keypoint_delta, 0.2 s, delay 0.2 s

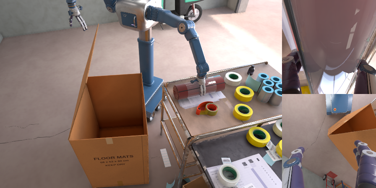R -510 673 1475, 0 100 0, 86 0 -51, 126, tips 0 -75 146, 12 74 147, -12 74 147. L 425 1090 1193, 9 98 19, -25 -17 96, 118, tips 0 70 146, 12 -65 147, -12 -65 146. Camera 1915, -2 69 72, 100 4 0

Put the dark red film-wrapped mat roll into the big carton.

R500500500500500500500500500 L479450482531502486520491513t500476506i500524502m500525502
